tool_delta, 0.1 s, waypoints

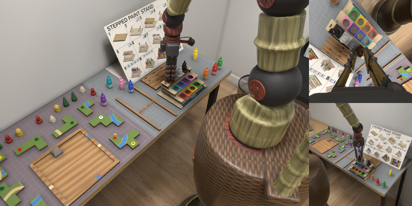R 71 803 961, -1 100 -1, 4 -1 -100, 26. Base. Camera 1722, 0 72 69, 100 0 0

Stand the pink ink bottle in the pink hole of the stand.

R496500468501500500500 B500500500
